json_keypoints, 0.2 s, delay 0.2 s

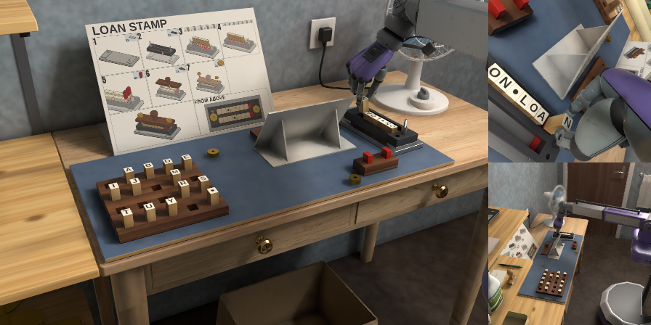R 781 -91 92, 26 -14 -96, -12 98 -18, 0, tips 15 34 122, 16 62 122, 7 33 70, -8 28 64, -17 30 56. Base. Camera -160 612 566, 80 -33 -50, -38 -93 1
{"arm": {"points": [750.5, -74.4, 206.6, 782.5, -101.0, 93.7, 780.1, -81.5, 90.1], "thumb": [15.4, 34.0, 121.6], "index": [16.2, 61.7, 122.1], "middle": [6.7, 32.8, 70.5], "ring": [-8.2, 28.2, 64.1], "little": [-17.2, 30.5, 56.1]}, "base": [0.0, 0.0, 0.000]}

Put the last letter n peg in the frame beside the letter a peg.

{"arm": {"points": [749.4, -77.2, 201.8, 781.1, -101.3, 88.2, 778.9, -81.4, 85.1], "thumb": [17.0, 46.7, 116.9], "index": [17.9, 48.8, 118.8], "middle": [6.7, 32.9, 70.4], "ring": [-8.6, 28.3, 62.8], "little": [-16.6, 30.5, 56.6]}, "base": [0.1, 0.1, 0.000]}
